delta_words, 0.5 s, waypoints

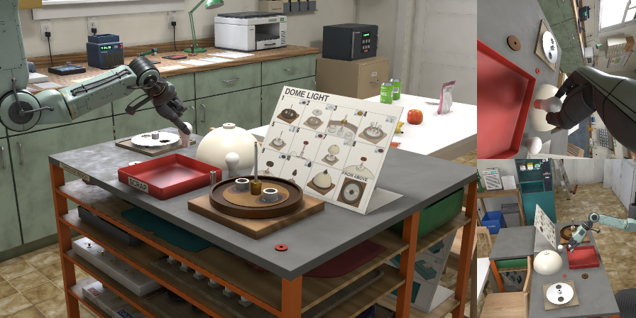R -173 454 1685, 59 79 16, -27 1 96, 22, tips 20 28 149, 20 85 150, 8 54 75, -13 52 67. Base. Camera 606, 0 31 95, 100 1 0

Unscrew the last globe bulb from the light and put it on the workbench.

R left 165 down 22 away 104 tipaway 1 close 14t501513498i501488498m500500500r500500500 B500500500
